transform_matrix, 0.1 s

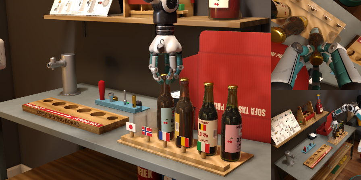R 638 -320 221, 0 0 -100, 57 82 0, 22, tips 0 -18 146, 18 -6 146, 11 16 147, -11 16 147, -17 -6 146. Camera -522 -933 510, 82 52 -24, 53 -85 -2
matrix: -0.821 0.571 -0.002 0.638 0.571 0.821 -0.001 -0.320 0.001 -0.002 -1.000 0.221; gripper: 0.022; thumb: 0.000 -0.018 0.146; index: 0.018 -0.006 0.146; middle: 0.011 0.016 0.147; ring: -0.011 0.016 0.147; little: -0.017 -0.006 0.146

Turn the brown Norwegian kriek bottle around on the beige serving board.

matrix: -0.533 0.846 -0.003 0.638 0.846 0.533 0.001 -0.320 0.003 -0.002 -1.000 0.223; gripper: 0.007; thumb: 0.000 -0.006 0.140; index: 0.001 0.001 0.136; middle: 0.000 0.000 0.136; ring: 0.000 0.001 0.136; little: -0.001 0.000 0.136
